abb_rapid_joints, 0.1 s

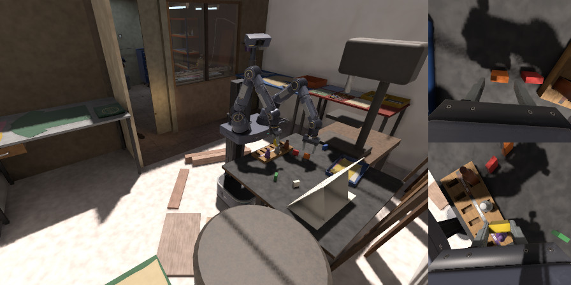R joints -54 30 -46 122 23 34 -74, 383 -93 962, 10 22 -97, 92 -40 0, 43. L joints -24 54 -23 87 -1 45 -62, 527 121 873, 0 0 -100, -95 -30 0, 62. Torso joints 545. Base. Camera 1235 -1257 1759, -70 50 -51, 58 82 0
T_ROB_R: MoveAbsJ [-53.6,30.0,-46.2,121.9,23.3,34.4,-74.5], vmax, fine, tool0;
T_ROB_R: g_MoveTo 42.7;
T_ROB_L: MoveAbsJ [-24.4,54.4,-23.4,86.9,-0.9,44.6,-62.4], vmax, fine, tool0;
T_ROB_L: g_MoveTo 62.2;
Set_torso [545.0];
Set_base [0.0,0.0,0.0];

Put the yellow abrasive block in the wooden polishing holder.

T_ROB_R: MoveAbsJ [-59.5,29.2,-44.2,125.7,23.4,33.3,-76.1], vmax, fine, tool0;
T_ROB_R: g_MoveTo 37.9;
T_ROB_L: MoveAbsJ [-24.4,54.4,-23.4,86.9,-1.0,44.5,-62.4], vmax, fine, tool0;
Set_base [0.0,0.1,0.0];
